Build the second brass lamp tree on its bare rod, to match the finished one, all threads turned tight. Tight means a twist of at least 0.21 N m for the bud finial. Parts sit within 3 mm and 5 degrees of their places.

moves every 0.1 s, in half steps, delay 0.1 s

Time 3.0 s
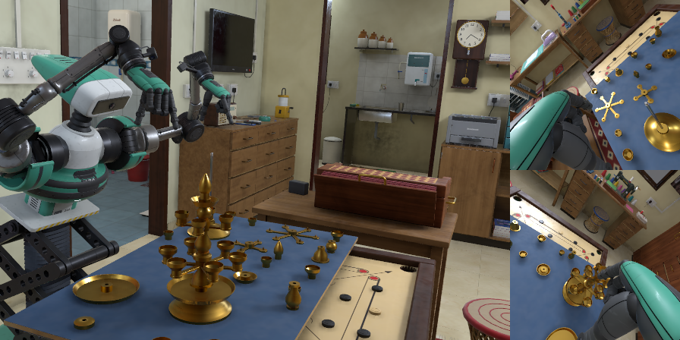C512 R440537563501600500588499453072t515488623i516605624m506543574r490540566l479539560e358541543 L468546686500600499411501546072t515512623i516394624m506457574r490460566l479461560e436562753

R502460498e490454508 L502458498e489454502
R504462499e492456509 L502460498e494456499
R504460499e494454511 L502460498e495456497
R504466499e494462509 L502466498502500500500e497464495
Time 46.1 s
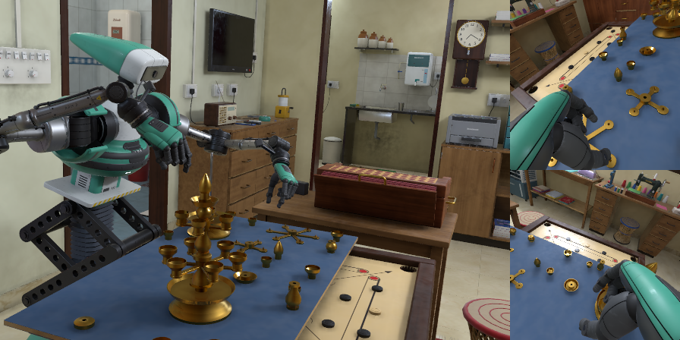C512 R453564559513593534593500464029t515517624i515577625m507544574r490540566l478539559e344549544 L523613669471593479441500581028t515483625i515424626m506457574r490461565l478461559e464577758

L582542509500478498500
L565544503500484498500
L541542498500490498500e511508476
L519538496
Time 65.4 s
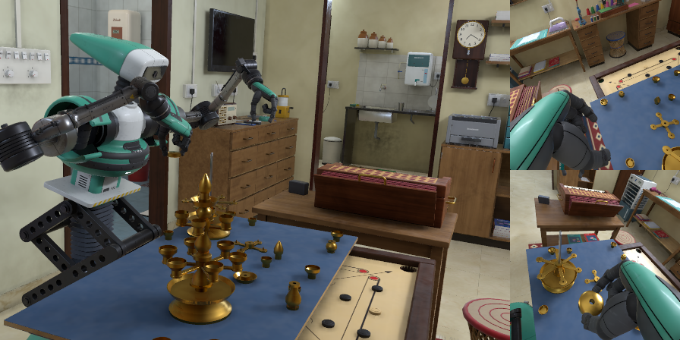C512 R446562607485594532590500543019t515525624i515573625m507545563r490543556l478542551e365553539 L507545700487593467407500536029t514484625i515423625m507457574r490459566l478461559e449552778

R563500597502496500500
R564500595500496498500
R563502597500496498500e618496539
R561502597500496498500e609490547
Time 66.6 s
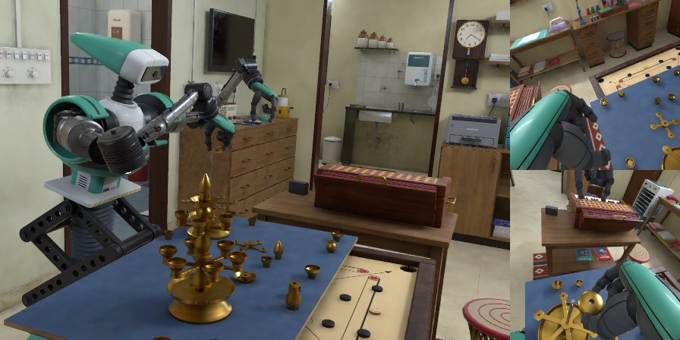C512 R472565652483593531588500548019t516525624i515573625m507545563r490543556l478542551e420555558 L507545700487593467407500536029t514484625i515423625m507457574r490459566l478461559e449553778

hold
hold
hold
R492498510500500498500
R486498519
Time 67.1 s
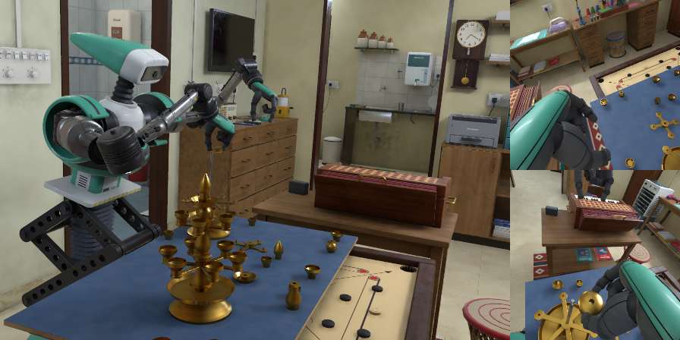C512 R472565652483593532588500548019t516525624i515573625m507545563r490543556l478542551e420555557 L507545700487593467407500536029t514484625i515423625m507457574r490459566l478461559e449552778

R482498525
R485500523500500498500
R486504517
R489506514
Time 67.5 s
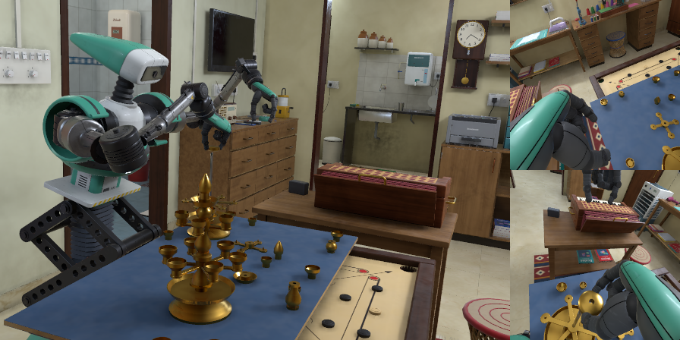C512 R469565657484593532588498548019t516525624i515573625m507545563r490543556l478542551e422555559 L507545700487593467407500536029t514484625i515423625m507457574r490459566l478461559e449552778

hold
hold
hold
R500500500
R500504500
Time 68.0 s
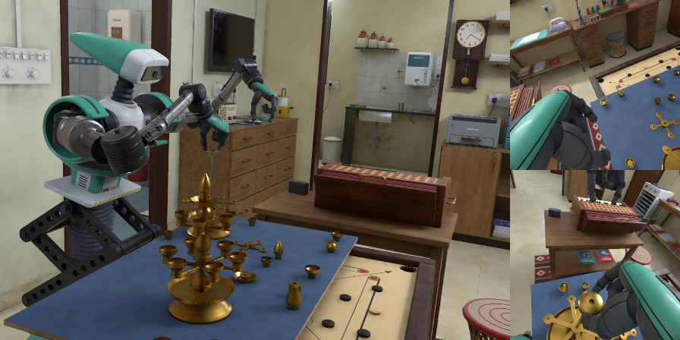C512 R468566658484593532588498548019t516525624i515573625m507545563r490543556l478542551e422555559 L507545700487593467407500536029t514484625i515423625m507457574r490459566l478461559e449552778

R500508500
R498510500
R498510500
R500506500
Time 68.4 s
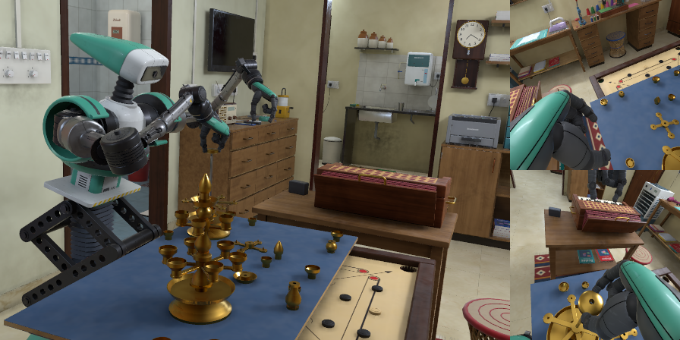C512 R468568658484593532588498548019t516525624i515573625m507545563r490543556l478542551e422556559 L507545700487593467407500536029t514484625i515423625m507457574r490459566l478461559e449552778

R500502500
hold
hold
R500502500
R500520500
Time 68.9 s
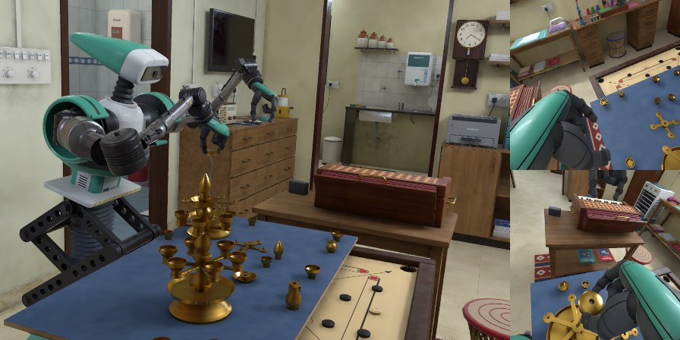C512 R468569658484593532588498548019t516525624i515573625m507545563r490543556l478542551e422556559 L507545700487593467407500536029t514484625i515423625m507457574r490459566l478461559e449552778

R500544500
R500566500
R500578500
R500584500502500498500
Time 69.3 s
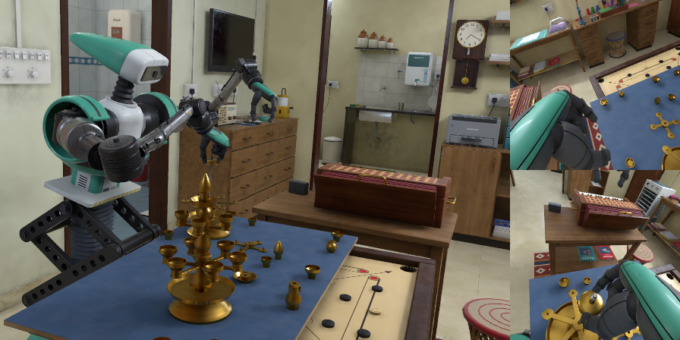C512 R468579658484593532588499548019t516525624i515573625m507545563r490543556l478542551e420561558 L507545700487593467407500536029t514484625i515423625m507457574r490459566l478461559e449552778

R498584500e479538492
R498578500e481532494
R500570500e486528497
R500556500
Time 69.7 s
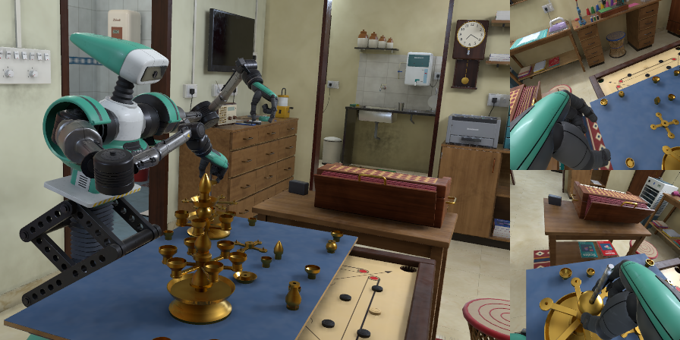C512 R468596658484593533587498549019t516525624i515573625m507545563r490543556l478542551e416569556 L507545700487593467407500536029t514484625i515423625m507457574r490459566l478461559e449553778

R500544498
R500530498
R500522500
R500510500
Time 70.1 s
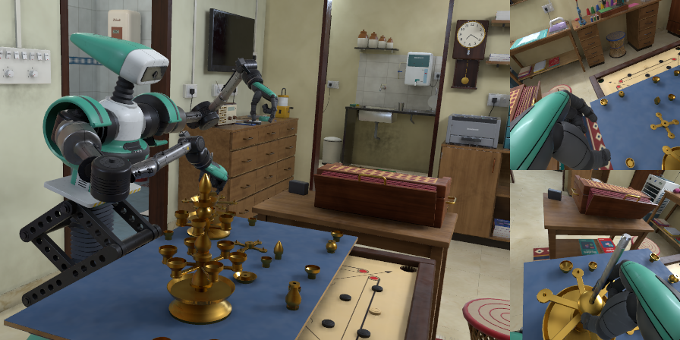C512 R468605658484593533587498548019t516525624i515573625m507545563r490543556l478542551e414573556 L507545700487593467407500536029t514484625i515423625m507457574r490459566l478461559e449553778

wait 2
Rt501522494
hold
Rt500512498i501489498
Rt501500500i500500501
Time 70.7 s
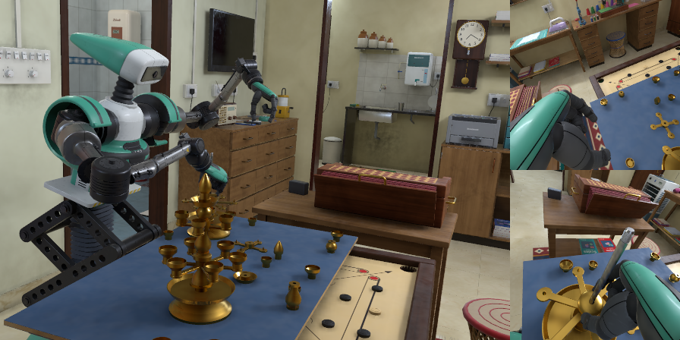C512 R468605658484593533587498548019t516525624i515573625m507545563r490543556l478542551e414574556 L507545700487593467407500536029t514484625i515423625m507457574r490459566l478461559e449553778

Rt500499500i500501500
R500496500t500499500i500501500
R506488491t500498499i500501499
R515472479t500498500i500502500
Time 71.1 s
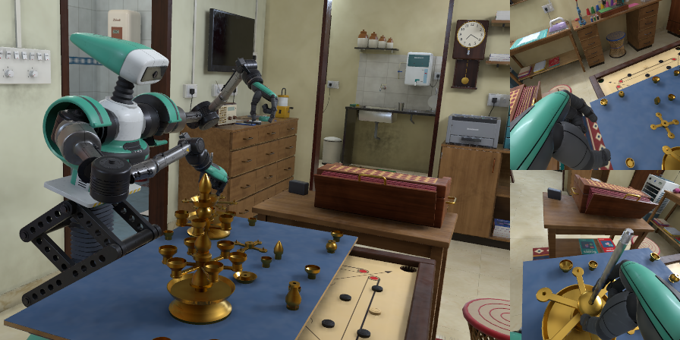C512 R468605658484593533587498548022t516522625i515575626m507545563r490543556l478542551e414574556 L507545700487593467407500536029t514484625i515423625m507457574r490459566l478461559e449553778

R530464457500506500500t500494500i500505500m500499502r500499501l500499501
R546466436500514500500t499489500i500509500m500499506r500500503
R560476421500522502500i500507500m500498507r500499504l501498505
R565488414500526502500i500503500m500499507r500499503l501499503
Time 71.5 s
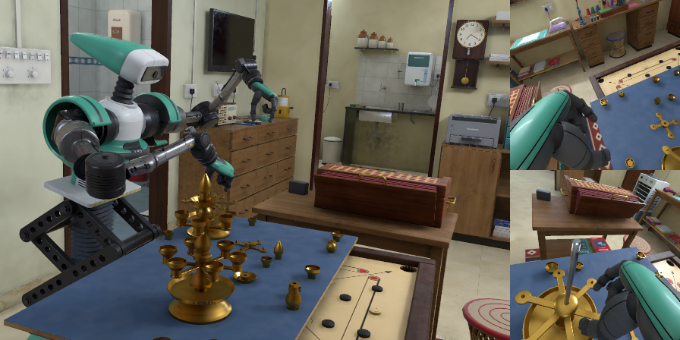C512 R475599648487593533590498543033t516515625i515581625m507544566r490543558l478541552e412571554 L507545700487593467407500536029t514484625i515423625m507457574r490459566l478461559e449553778

R568498412500530500500m500500506r500498506l501498506e479486483
R568504412500534500500
R567508414500536500500r500499505l500499504
R567514414500536500500r500500502
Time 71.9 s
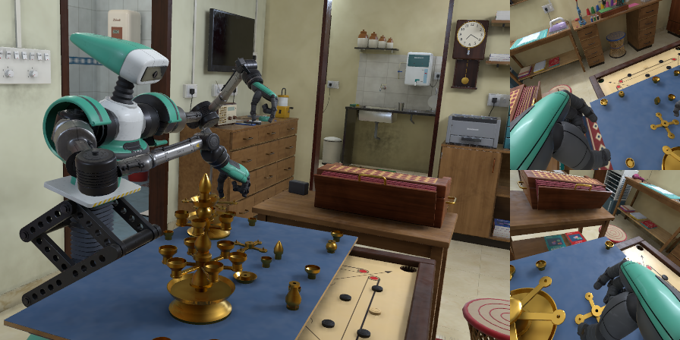C512 R489598630493593536597499522037t515511624i515583626m507543573r490541564l479539558e408568550 L507545700487593467407500536029t514484625i515423625m507457574r490459566l478461559e449553778

R569516414498538500500
R569518416498538500500r500500501
R566520418500538500500e507498504
R566522418500538500500e511498506
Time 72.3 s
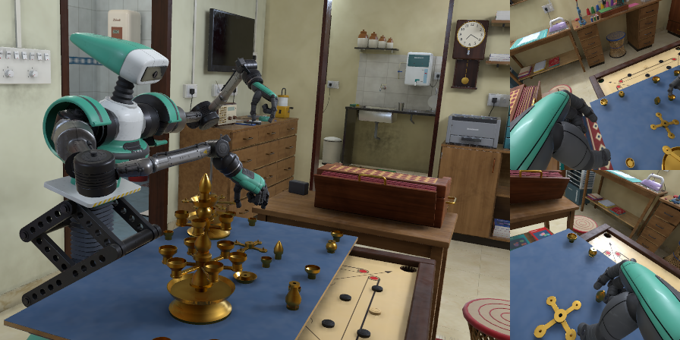C512 R503602613502593536600499497037t515510624i515583626m507544574r490540566l478539559e407569550 L507545700487593467407500536029t514484625i515423625m507457574r490459566l478461559e449553778

R568522418500540500500e516500510
R568522418498540500500m500500501
R568526418498538500500
R570526419498536500500
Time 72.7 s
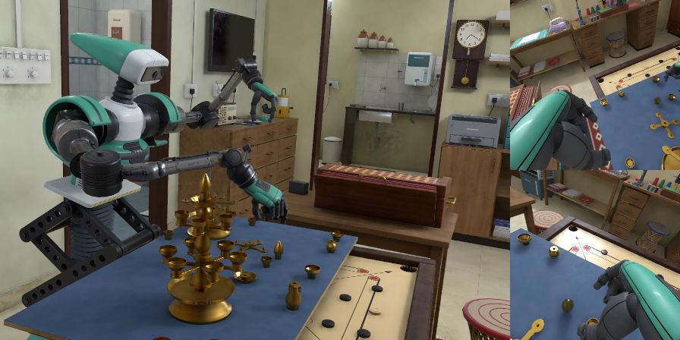C512 R517607596511593535595500470037t515510624i515583626m507544574r490540566l478539559e410569552 L507545700487593467407500536029t514484625i515423625m507457574r490459566l478461559e449553778

R570530421500534500500
R571532423498532500500
R568534431498528498500
R561534441498522498500e542500542
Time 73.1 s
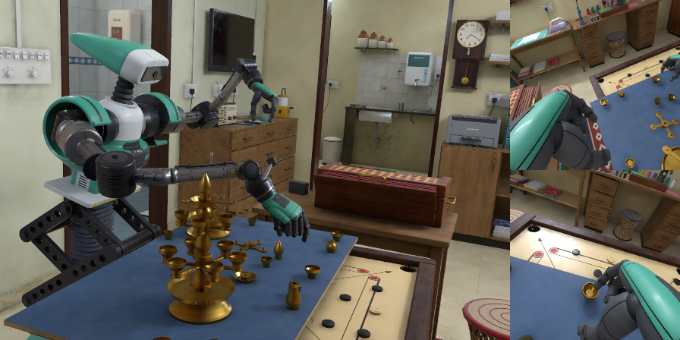C512 R532613580518593531586501449037t515510624i515583626m507544575r490540566l478539559e417570558 L507545700487593467407500536029t514484625i515423625m507457574r490459566l478461559e449553778

R548536457498516498500e537498538
R536534477
R520530492
hold
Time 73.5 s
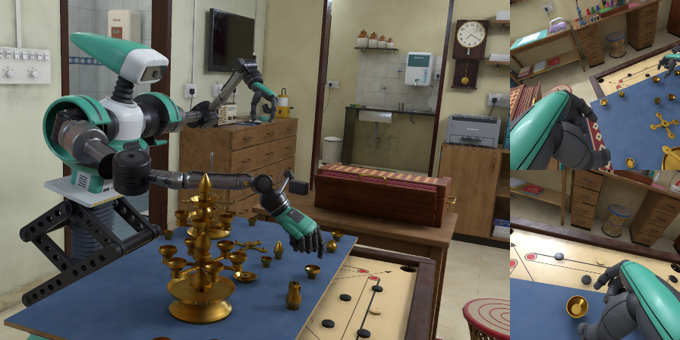C512 R541620572521593529581500442037t515510624i515583626m507544575r490540566l478539559e425571566 L507545700487593467407500536029t514484625i515423625m507457574r490459566l478461559e449552778

hold
R500498500500500500500
hold
hold
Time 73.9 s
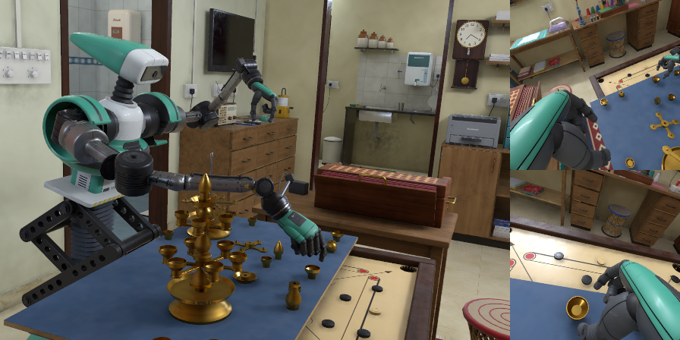C512 R541622571521593529581500441037t515510624i515583626m507544575r490540566l478539559e426571567 L507545700487593467407500536029t514484625i515423625m507457574r490459566l478461559e449552778

hold
hold
R506518509
R513538517t500505500i500495500m500500499r500500499
R514546519500498500500t500502500i500498500m499500500r500499500
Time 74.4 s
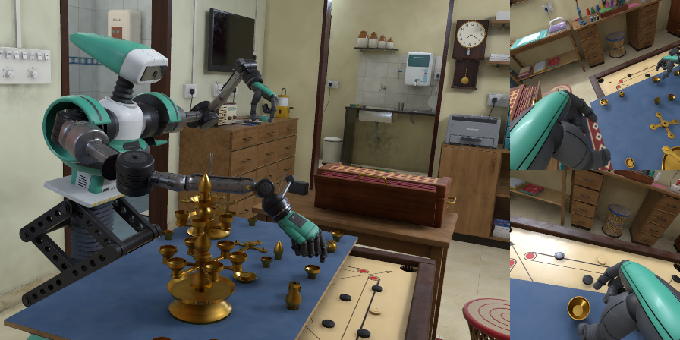C512 R542624573521593529581500442037t515511624i515583626m507544574r490540566l478539559e426572568 L507545700487593467407500536029t514484625i515423625m507457574r490459566l478461559e449552778

R512536513t500502500i500498500r500499500
R506528509t500507499i500494499m500500499r500500499l501500499
R503522505t500504500i500495500m501500500r500501500l501500500
R502512502t500504500i500495500
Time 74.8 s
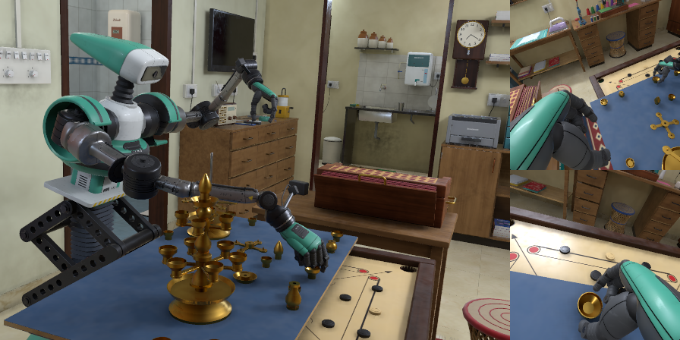C512 R544631575521593529582500442029t515516624i515577625m506544574r490540566l479539559e429574573 L507545700487593467407500536029t514484625i515423625m507457574r490459566l478461559e449552778

Rt500503500i500496500m500500501r500500501l500500501
Rt500503500i500495500
Rt500504500i500499500
R498500500t500499500
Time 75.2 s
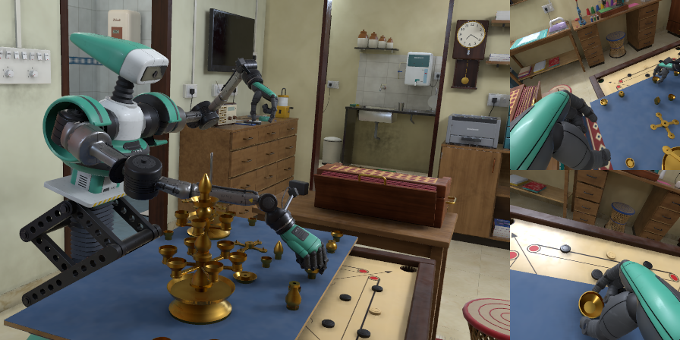C512 R544632575521593529582500442024t515519624i515573625m506543574r490540566l479539560e430575574 L507545700487593467407500536029t514484625i515423625m507457574r490459566l478461559e449552778

Rt500504500i501494499m500500499r500500499l500500499
Rt500509499i501488498m500500497r500500497l501500497
R500500500t501514498i502485497
Rm500500497r500500497
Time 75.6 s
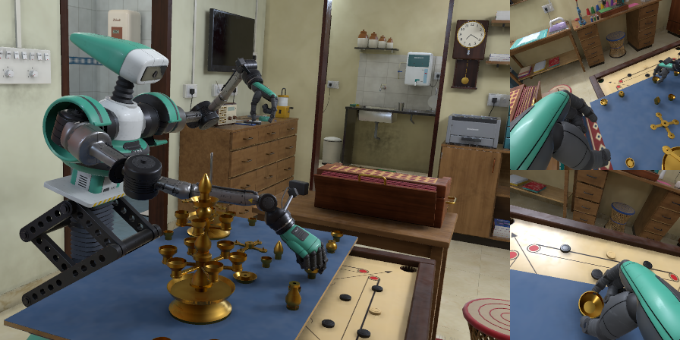C512 R544633575521593529582500442022t515520624i515571625m506544573r490540565l479539558e430575574 L507545700487593467407500536029t514484625i515423625m507457574r490459566l478461559e449552778

Rt501515497i501486497m500500497r500500497l501500497
Rm500500497
R500492500m500500497r500500497
R500482502m500500497r500500497l500500498
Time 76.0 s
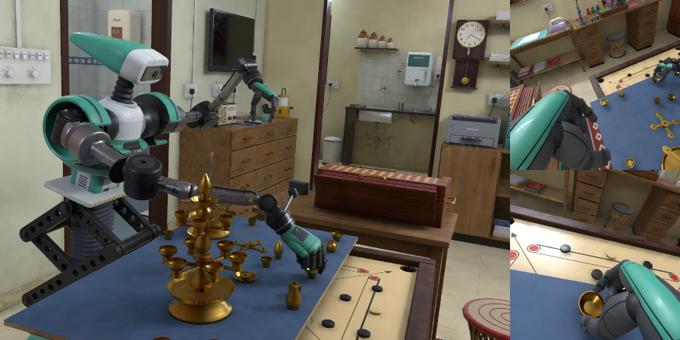C512 R544633575521593529582500442021t515521624i515571625m506544569r490540561l480539555e430575574 L507545700487593467407500536029t514484625i515423625m507457574r490459566l478461559e449552778

R497466503500498500500
R495452505500496500500i502485497m500500497r500501497l500501498
R489438514500492500500
R482426527500484500500
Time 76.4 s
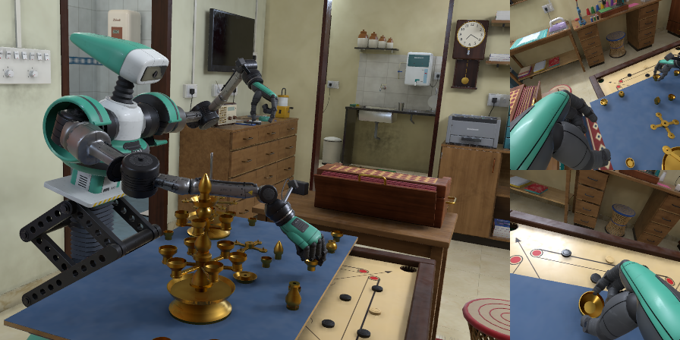C512 R544625576521593529583500443021t515521624i514571625m507544566r490540558l479540552e429573572 L507545700487593467407500536029t514484625i515423625m507457574r490459566l478461559e449552778

R472418543500476500500m500501498r499501499l500501499e480472461
R462418562500470500500
R453428576500466500500
R447438587502462502500r500501499l500501499
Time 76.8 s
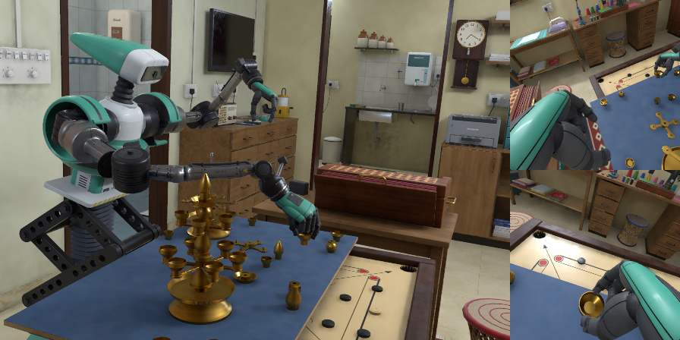C512 R538610586516593532591499458021t515521624i515571625m507545563r490541557l479541551e425569565 L507545700487593467407500536029t514484625i515423625m507457574r490459566l478461559e449552778

R444450590502460502500
R444460592500458502500
R443468594500456500500e492494490
R443474594502456500500e497494495
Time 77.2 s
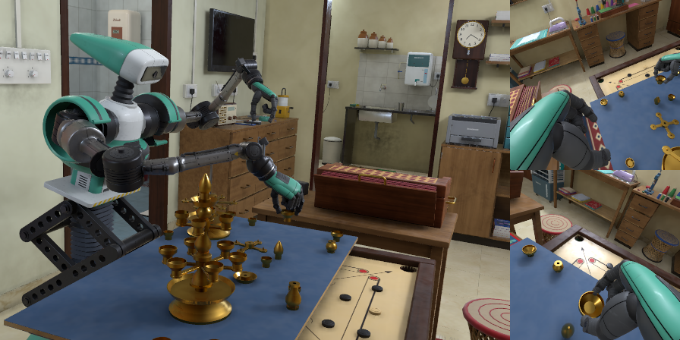C512 R527600604506594534599499484021t515521624i515571625m507545563r490542556l478542551e421567560 L507545700487593467407500536029t514484625i515423625m507457574r490459566l478461559e449552778

R443478594502458500500
R443482596502458502500
R442484600502458502500
R440486602502460502500
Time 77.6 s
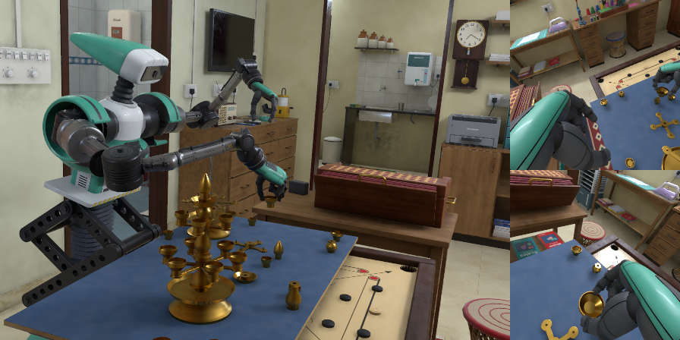C512 R515596623496594535599500513021t515521624i515571625m507545563r490542556l478542551e421567560 L507545700487593467407500536029t514484625i515423625m507457574r490459566l478461559e449552778

R438490601500462500500
R436496601500464500500e517502518
R439504593500468500500e517504518
R446512583502474500500e514508519
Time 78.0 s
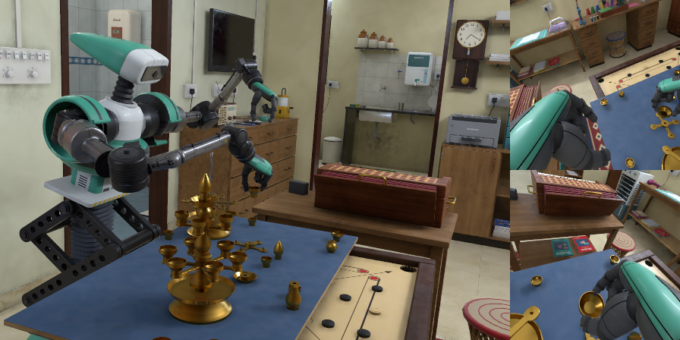C512 R502595644487594532592500538021t515521624i515571625m507545563r490542556l478542551e424568563 L507545700487593467407500536029t514484625i515423625m507457574r490459566l478461559e449552778

R456522564502482502500
R468528544502490500500
R481526524500496500500
R490514508
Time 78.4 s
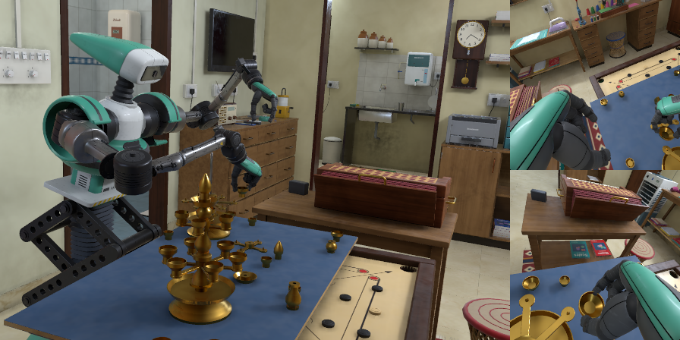C512 R494599656483593531588499548021t515521624i515571625m507545563r490542556l478542551e425570566 L507545700487593467407500536029t514484625i515423625m507457574r490459566l478461559e449552778

hold
hold
R500498500
R500500502
R492500509
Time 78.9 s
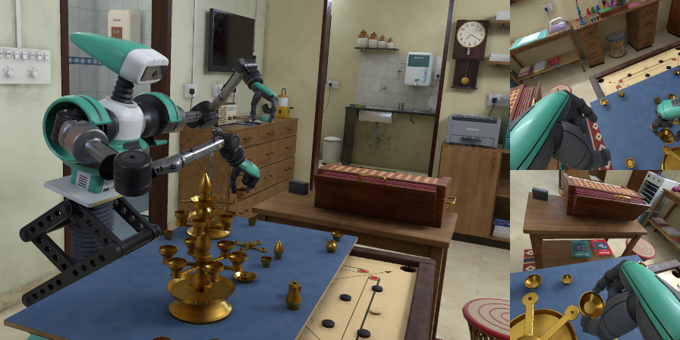C512 R493600656483593531587500548021t515521624i515571625m507545563r490542556l478542551e425571566 L507545700487593467407500536029t514484625i515423625m507457574r490459566l478461559e449552778

R483502515
R480502516
R481502514
R485502513500500502500
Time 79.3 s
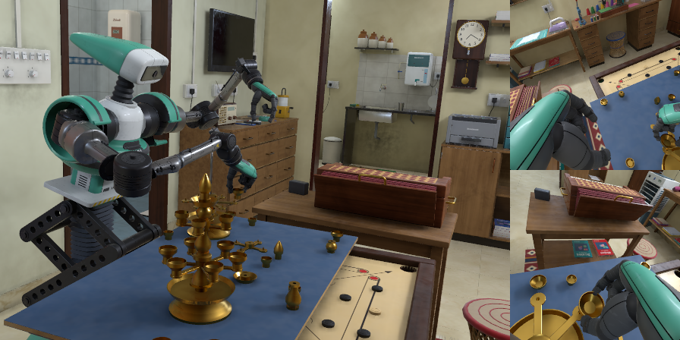C512 R490601659483593531588500548021t515521624i515571625m507545563r490542556l478542551e425572567 L507545700487593467407500536029t514484625i515423625m507457574r490459566l478461559e449552778

R488504510
R492508507
R498510502
R500510500
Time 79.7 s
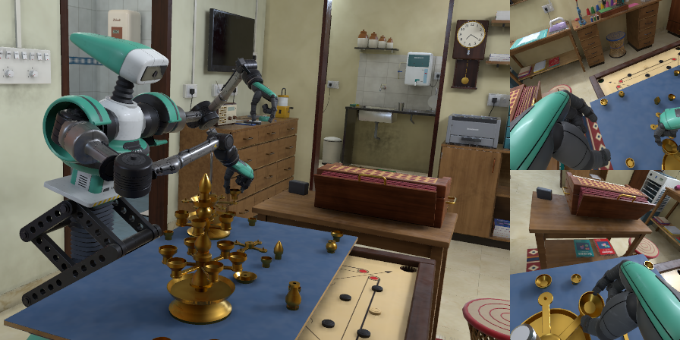C512 R488602661482593531588501548021t515521624i515571625m507545563r490542556l478542551e425572567 L507545700487593467407500536029t514484625i515423625m507457574r490459566l478461559e449552778

R500510500
R498510500
R500508500
hold
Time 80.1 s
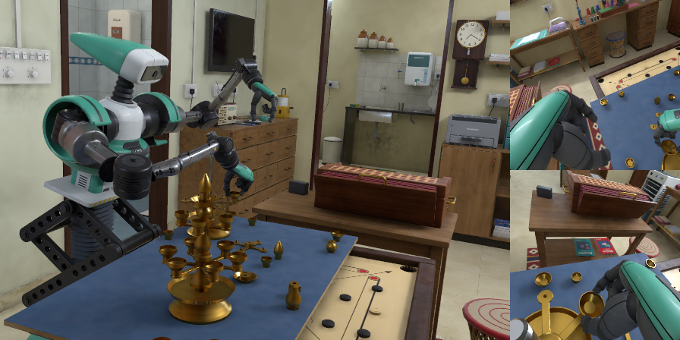C512 R488604661482593531588501548021t515521624i515571625m507545563r490542556l478542551e425573567 L507545700487593467407500536029t514484625i515423625m507457574r490459566l478461559e449552778

R500500500
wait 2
Rt500507499i501493499r500501500
R500498500t500499500i500499500r500500499
R500496500i500501500r500499500
R501492496t500499500i500501500r500499500
R497476483t500499500i500502500
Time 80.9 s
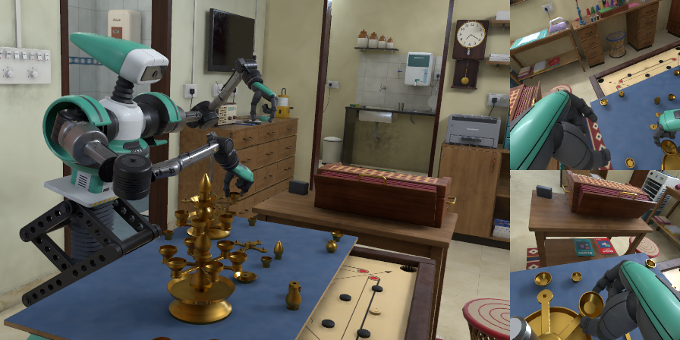C512 R488605661482593531588501548024t515519624i514572626m507545563r490542556l478542551e425574567 L507545700487593467407500536029t514484625i515423625m507457574r490459566l478461559e449552778

R493460464500502500500t500501500i500499500r500501500
R483448437500506500500t500495500i500506500m500500501r500500501l500500501e467474454
R473446417502512500500t500491500i500510500m500499505r500498503l501498503e449472440
R461452404500514500500t500492500m500500506r500499505l500499504
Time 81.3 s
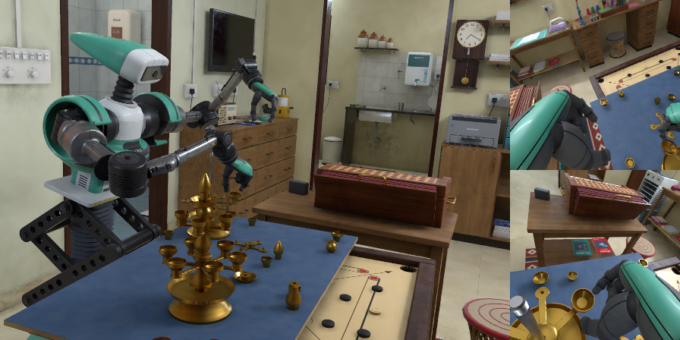C512 R487598654483593531588500547025t515519624i514574626m507545563r490542556l478542551e422571562 L507545700487593467407500536029t514484625i515423625m507457574r490459566l478461559e449552778

R454460398500516500500m500500506l501497504
R453466396500518502500m500500506r500500503l500499505
R451470396500520502500i501500500m500499505r500501504
R448474397500520502500
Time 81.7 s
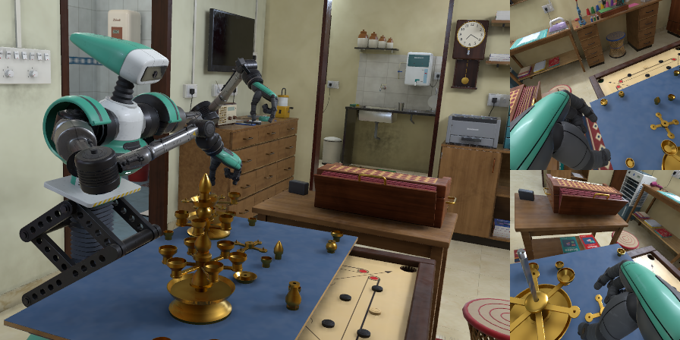C512 R479589634487593534593500536037t515511624i514583626m507544571r490540561l479539556e406567549 L507545700487593467407500536029t514484625i515423625m507457574r490459566l478461559e449552778

R446476397500520502500r500500502l501500502e388470458
R447478395500522502500r500500502e382464467
R447478395500522502500
R444480396502522502500r500499501l500500501
